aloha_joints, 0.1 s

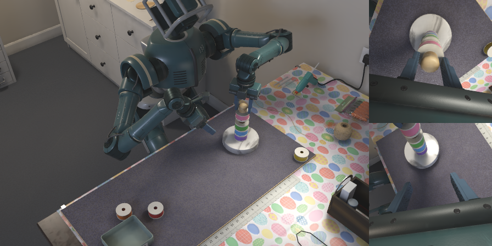R joints 59 48 -26 121 -82 97 -10, 399 -154 204, 16 57 -80, 96 -28 0, 76. L joints 105 18 -82 94 -74 101 -166, 417 20 196, 0 -1 -100, 90 44 -1, 42. Torso joints 244. Base. Camera 1290 -956 1306, -58 45 -67, 64 77 -3
[1.840, 0.309, -1.439, 1.633, -1.293, 1.757, -2.889, 0.38, 1.026, 0.841, -0.461, 2.105, -1.426, 1.700, -0.166, 0.69, 0.244, 0.000, 0.000, 0.000]

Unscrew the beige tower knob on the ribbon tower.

[1.843, 0.310, -1.444, 1.633, -1.290, 1.753, -2.820, 0.19, 1.026, 0.841, -0.461, 2.105, -1.427, 1.701, -0.166, 0.69, 0.244, 0.000, 0.000, 0.000]
